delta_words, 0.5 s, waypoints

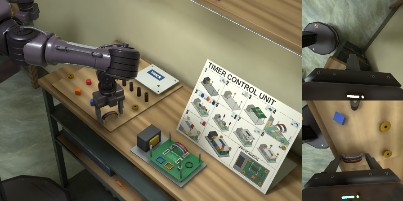R -161 1274 1352, 0 100 0, 87 0 50, 81. L -527 1170 1769, 0 100 0, 35 0 94, 0. Base. Camera 1307, 0 66 75, 100 0 0

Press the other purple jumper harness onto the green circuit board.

R left 1 down 5 tipaway 0 close 26 L right 0 open 1 B500500500
